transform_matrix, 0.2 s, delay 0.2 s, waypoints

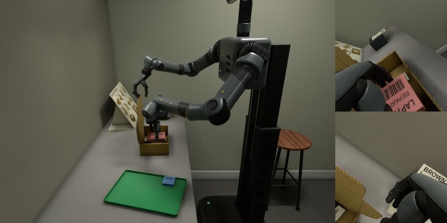R 596 -199 1089, -20 13 -97, 98 -2 -20, 29, tips 17 24 123, 26 69 125, 6 70 124, -15 70 121. L 507 16 908, -5 -2 -100, 3 100 -2, 73, tips 16 0 124, 27 -90 125, 6 -90 124, -16 -90 121. Base. Camera 490 1115 1462, -4 -94 -35, -100 5 -2
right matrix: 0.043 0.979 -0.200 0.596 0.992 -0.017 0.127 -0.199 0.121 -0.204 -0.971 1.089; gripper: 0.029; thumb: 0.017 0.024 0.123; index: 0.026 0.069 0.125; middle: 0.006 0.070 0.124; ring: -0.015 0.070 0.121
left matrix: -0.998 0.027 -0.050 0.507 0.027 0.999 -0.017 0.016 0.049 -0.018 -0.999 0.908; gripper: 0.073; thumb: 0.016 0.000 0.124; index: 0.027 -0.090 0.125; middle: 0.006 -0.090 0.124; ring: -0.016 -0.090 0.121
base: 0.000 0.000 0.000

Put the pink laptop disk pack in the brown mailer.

right matrix: 0.043 0.979 -0.200 0.595 0.992 -0.017 0.127 -0.199 0.121 -0.204 -0.971 1.089; thumb: 0.016 0.024 0.123; index: 0.026 0.070 0.125
left matrix: -0.998 0.027 -0.050 0.507 0.027 0.999 -0.017 0.010 0.050 -0.018 -0.999 0.843; gripper: 0.059; thumb: 0.018 -0.017 0.124; index: 0.027 -0.081 0.125; middle: 0.006 -0.085 0.124; ring: -0.017 -0.088 0.121
